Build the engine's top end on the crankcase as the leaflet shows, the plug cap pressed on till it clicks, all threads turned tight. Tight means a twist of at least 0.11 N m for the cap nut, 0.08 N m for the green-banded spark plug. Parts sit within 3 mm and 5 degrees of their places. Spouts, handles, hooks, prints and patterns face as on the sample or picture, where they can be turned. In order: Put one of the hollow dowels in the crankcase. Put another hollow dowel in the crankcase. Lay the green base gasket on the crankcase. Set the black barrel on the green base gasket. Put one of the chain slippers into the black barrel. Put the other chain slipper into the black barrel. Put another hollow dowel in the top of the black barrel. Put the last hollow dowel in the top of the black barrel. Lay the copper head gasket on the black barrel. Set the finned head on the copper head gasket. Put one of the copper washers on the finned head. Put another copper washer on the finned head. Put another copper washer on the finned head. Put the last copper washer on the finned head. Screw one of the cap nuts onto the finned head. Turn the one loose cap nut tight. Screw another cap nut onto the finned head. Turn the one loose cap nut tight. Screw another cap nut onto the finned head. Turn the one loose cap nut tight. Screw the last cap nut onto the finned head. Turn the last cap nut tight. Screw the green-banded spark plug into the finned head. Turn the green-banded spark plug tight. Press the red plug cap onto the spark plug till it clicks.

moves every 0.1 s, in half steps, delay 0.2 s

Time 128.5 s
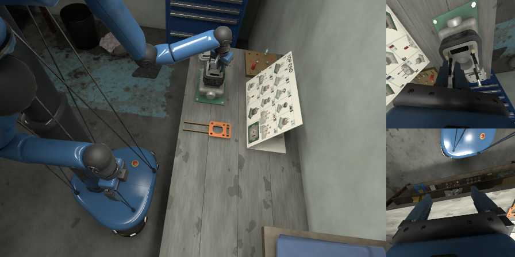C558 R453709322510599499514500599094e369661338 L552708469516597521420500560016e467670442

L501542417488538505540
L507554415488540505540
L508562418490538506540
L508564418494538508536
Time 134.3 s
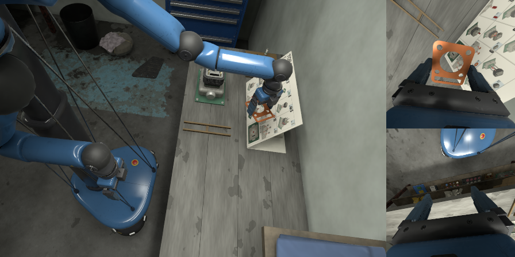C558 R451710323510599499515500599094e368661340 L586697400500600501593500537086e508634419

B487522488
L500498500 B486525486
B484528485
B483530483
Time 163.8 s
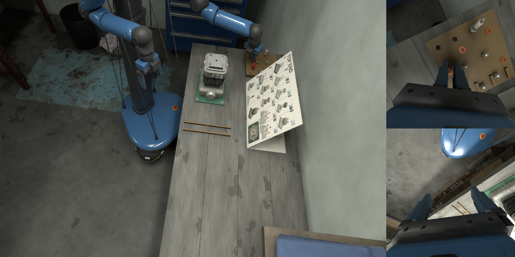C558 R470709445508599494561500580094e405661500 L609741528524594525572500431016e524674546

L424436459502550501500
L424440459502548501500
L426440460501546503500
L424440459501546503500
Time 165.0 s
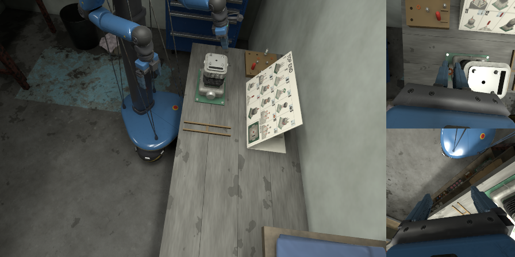C558 R470709445508599494561500580094e405661500 L558702500533594493473502404016e499674568

L454496455496534503500
L470502468496524503500
L483504477497516501500
L490504485497510501500
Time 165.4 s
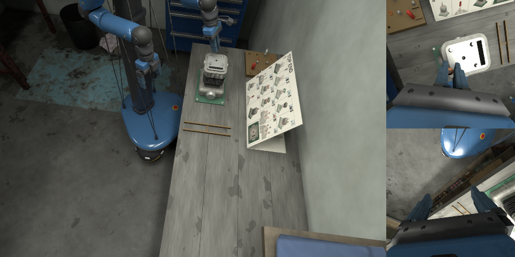C558 R470709445508599494561500580094e405661500 L546699489529594483446501416016e502674569

L493502492500506500500
L497502496500504500500
hold
hold
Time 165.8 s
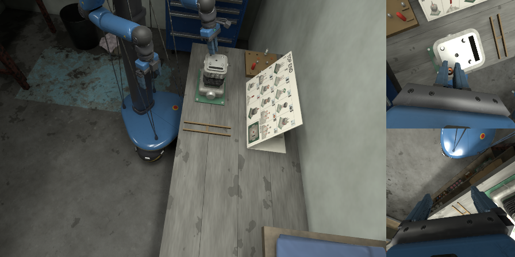C558 R470709445508599494561500580094e405661500 L544700486527594480440500420016e503674569

hold
hold
hold
L499500502
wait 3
L499508497
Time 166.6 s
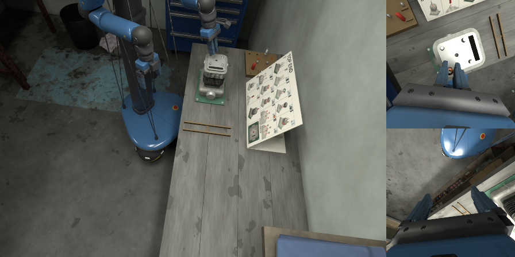C558 R470709445508599494561500580094e405661500 L543700487527594479440500420016e503674569

L500514496
L500514496
L501510498
L500506500
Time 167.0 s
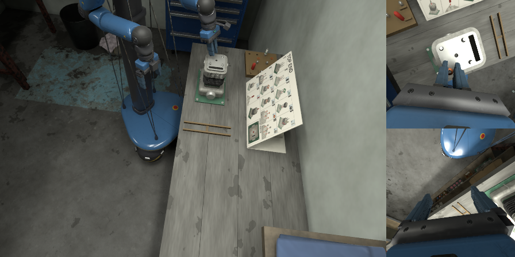C558 R470709445508599494561500580094e405661500 L544702486527594479440500420016e503674569

hold
hold
hold
L500506500
L500512500500500500510
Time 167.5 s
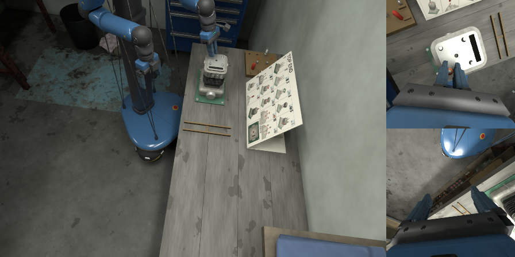C558 R470709445508599494561500580094e405661500 L543704486527594479440500420016e503674570

L500510500500500500509
L500502500
hold
hold
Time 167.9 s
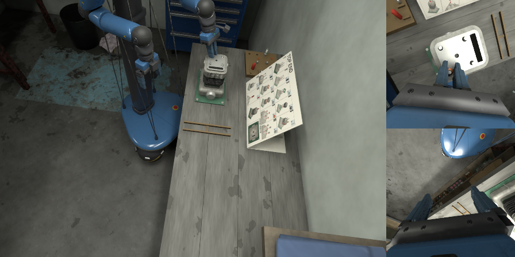C558 R470709445508599494561500580094e405661500 L543705486527594479440500420016e503674570

hold
hold
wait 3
L512480507497494501503
L528462515497490501500
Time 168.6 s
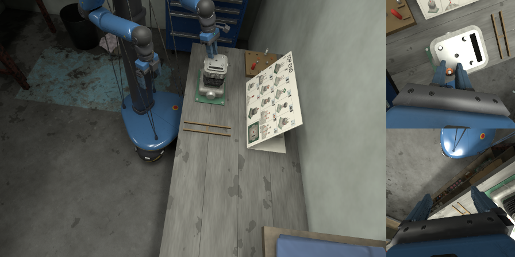C558 R470709445508599494561500580094e405661500 L543705486527594479440500420025e503674570

L554468531497484501500
L578490544496478500500
L587512554497476501500
L586528555500476500500
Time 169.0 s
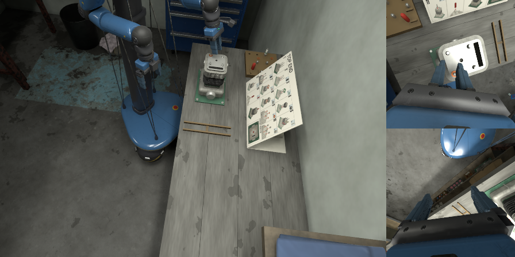C558 R470709445508599494561500580094e405661500 L550700489528594479446498416028e501674568

L584538554501478498500
L584544552501478498500
L582548551503478499500
L580548550503480499500
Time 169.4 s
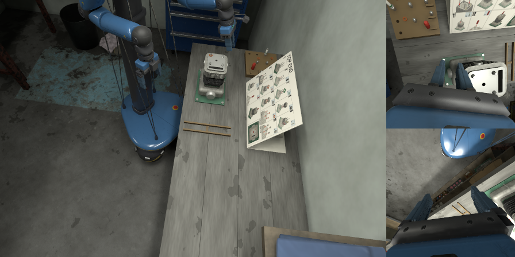C558 R470709445508599494561500580094e405661500 L569705501531594483461496408028e497674564

L580550550503480499500
L580550550503480499500
L583550549503480499500
L583550549504478497500
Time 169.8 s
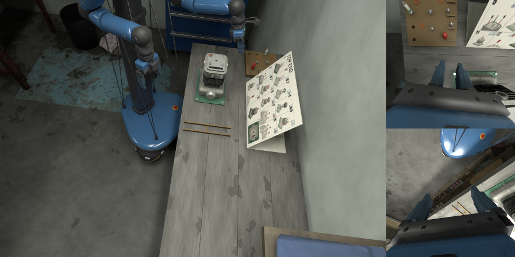C558 R470709445508599494561500580094e405661500 L587715512532594489476497403028e500675558

L581552548504478497500
L580552545501478498500
L578552544500478500500
L575552542502478501500
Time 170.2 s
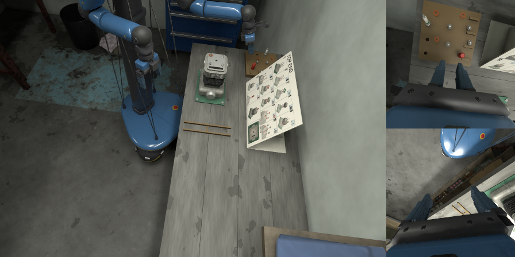C558 R470709445508599494561500580094e405661500 L605727522534594496492499400028e510676552

L559544534503482499500
L541536524501486498500
L525526516501490498500
L516516509500494500500
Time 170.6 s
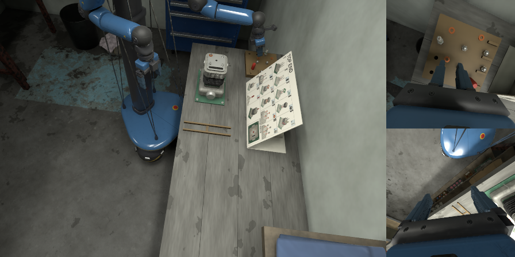C558 R470709445508599494561500580094e405661500 L620738531534594502507500400028e523675549

L509512505500496500500
L505508503500496500500
hold
hold
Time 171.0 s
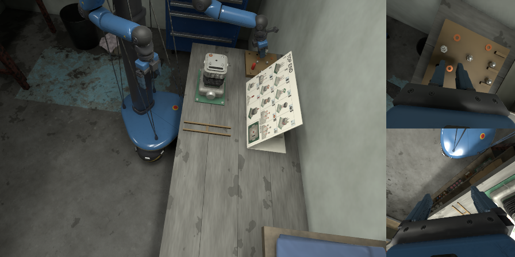C558 R470709445508599494561500580094e405661500 L625742534534594504513500401028e528674548

hold
L501514498
L503526499
L500524500
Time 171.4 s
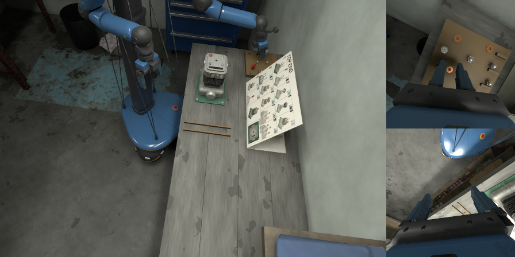C558 R470709445508599494561500580094e405661500 L625743534533594504514500401028e529674548

L500516500
L500508500
hold
L500504500
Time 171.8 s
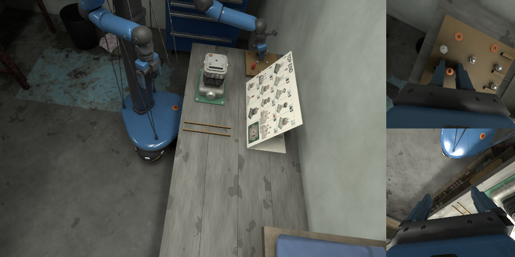C558 R470709445508599494561500580094e405661500 L625747534533594504514500401028e530673548

hold
L500504500500500500472
hold
hold
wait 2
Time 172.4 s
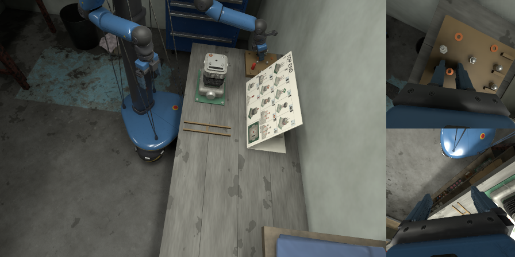C558 R470709445508599494561500580094e405661500 L625747534534594505514500401028e530673548

hold
hold
hold
L496480495500502500500
L489456487500506500500
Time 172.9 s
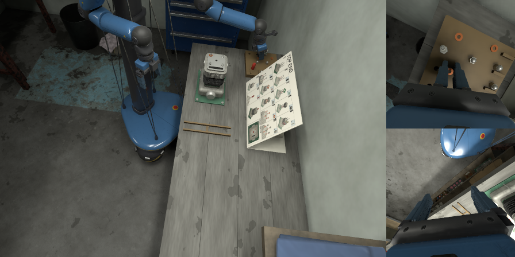C558 R470709445508599494561500580094e405661500 L625747534534594505514500401017e530673548

L471444469500514500500
L450442448501522498500
L439444436501524498500
L436446429500524500500
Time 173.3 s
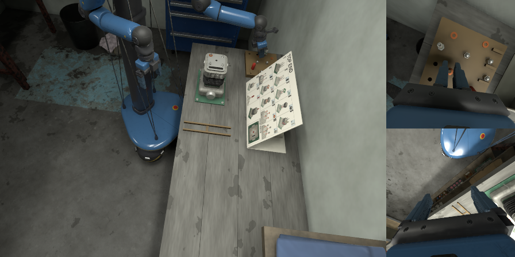C558 R470709445508599494561500579094e405661500 L622740530534594503509500400017e525674548

L436450429500522500500
L436452429500522500500
L436452429497522501500
L435452431497522501500
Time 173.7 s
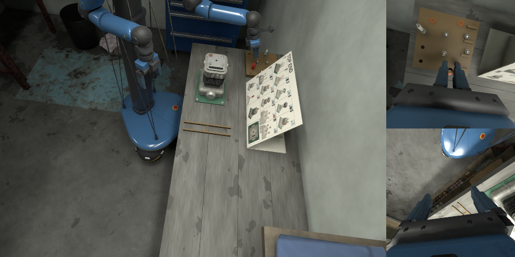C558 R470709445508599494561500579094e405661500 L608728516536593498491501400017e515676550

L432452432500520500500
L433450430500520500500
L432452432500520500500
L431454434500520500500
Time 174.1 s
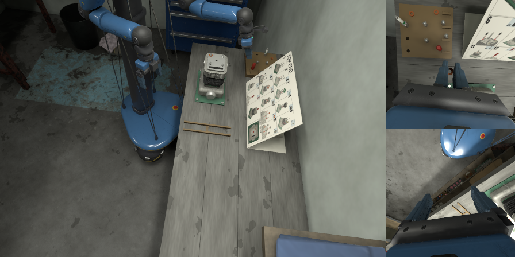C558 R470709445508599494561500580094e405661500 L594717501535593492475501403017e510676552

L429454433499522502500
L429456433499522502500
L426462435501522503500
L426470440501522503500
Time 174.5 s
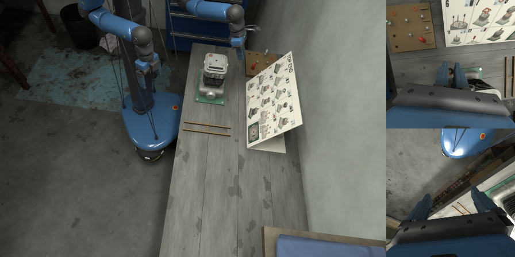C558 R470709445508599494561500580094e405661500 L579706486534593486460501408017e509676552

L435480447499520502500
L448490461499516502500
L466498475501510503500
L479502484501508503500
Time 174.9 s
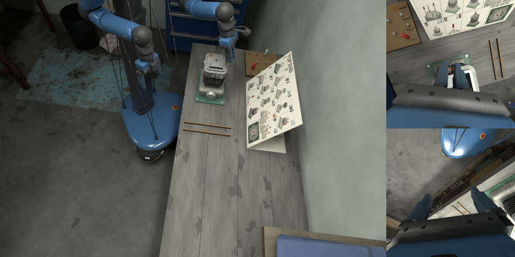C558 R470709445508599494561500580094e405661500 L563700474530593482446501416017e510676550

L487502491
L491502495499504502500
L495502497
hold
